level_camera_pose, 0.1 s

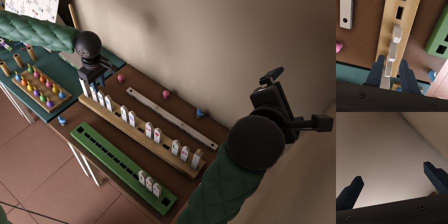R 284 420 347, 60 32 73, 46 61 -65, 110. L -233 772 658, 0 100 0, -59 0 -81, 28. Camera 919, 4 82 58, 100 -5 0
R571605337560532573546561435110 L442693414500600500441500419028

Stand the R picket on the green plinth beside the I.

L442700414500600500442500419028
